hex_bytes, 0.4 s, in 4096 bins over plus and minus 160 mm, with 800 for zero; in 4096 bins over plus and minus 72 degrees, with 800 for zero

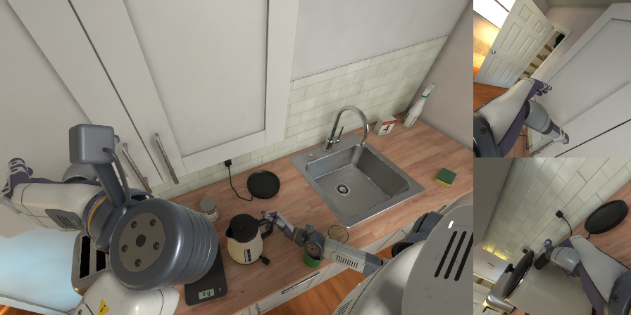R 32 869 422, -99 4 -12, -12 2 99, 0, tips 51 78 95, 20 39 80, 5 41 82, -11 39 86, -28 44 87. L -250 208 214, -41 16 90, 91 3 41, 96, tips 15 12 123, 21 -106 124, 4 -106 125, -13 -107 122, -28 -104 102. Base. Camera 1022, -5 73 68, 100 7 0

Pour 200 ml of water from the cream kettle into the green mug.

8068007FF800800800FFF7C77DB7DF8058107DC7FD80B7D47FE8007D07FF81D757800800800800800800000800800800800800800800800800800800800800800800800800800
